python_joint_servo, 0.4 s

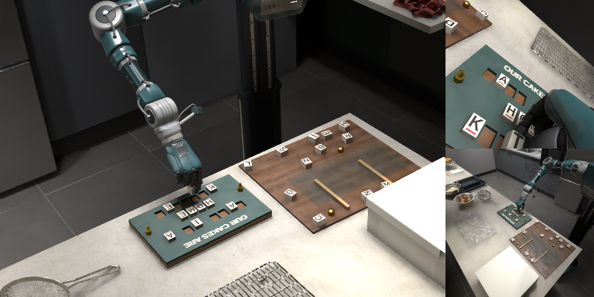R joints 9 82 -43 101 67 -22 8, 445 -388 65, 0 1 -100, 96 27 1, 13, tips 15 26 124, 15 64 125, 7 45 63, -10 42 56, -22 41 51. Torso joints 889. Base. Camera 1990 -693 1268, -80 21 -57, 30 95 -7
arm.servo_j([0.154, 1.427, -0.747, 1.765, 1.177, -0.382, 0.148])
arm.gripper.move(0.013)
arm.move_thumb(0.015, 0.026, 0.124)
arm.move_index(0.015, 0.064, 0.125)
arm.move_middle(0.007, 0.045, 0.063)
arm.move_ring(-0.010, 0.042, 0.056)
arm.move_little(-0.022, 0.041, 0.051)
torso.move(0.889)
base.move(0.000, 0.000, 0.000)

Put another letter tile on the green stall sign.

arm.servo_j([0.158, 1.387, -0.751, 1.732, 1.162, -0.384, 0.132])
arm.gripper.move(0.000)
arm.move_thumb(0.016, 0.040, 0.121)
arm.move_index(0.017, 0.051, 0.121)
arm.move_ring(-0.011, 0.042, 0.056)
arm.move_little(-0.021, 0.041, 0.052)
